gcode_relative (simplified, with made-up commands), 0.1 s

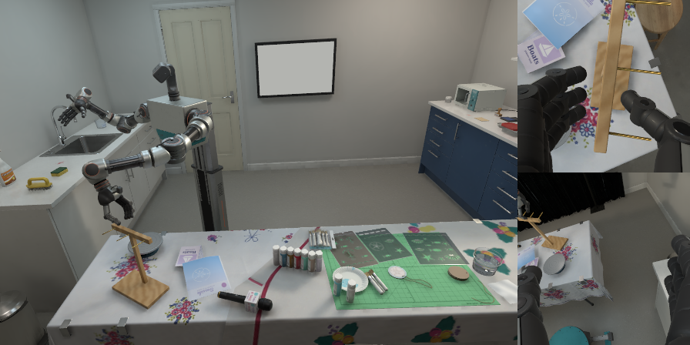R 453 -491 614, 68 59 -44, 55 -80 -21, 126, tips 0 -75 145, 23 74 147, 0 74 147, -23 74 147. L 682 383 360, -9 43 -90, 98 20 0, 35, tips 0 27 145, 23 -26 147, 0 -25 147, -23 -26 147. Base. Camera 1142 1556 1081, -68 -59 -44, -63 77 -5

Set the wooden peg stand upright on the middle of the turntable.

T2 G91 G1 X1.0 Y1.3 Z-5.8 A0.0 B0.0 C-0.8 S35.5
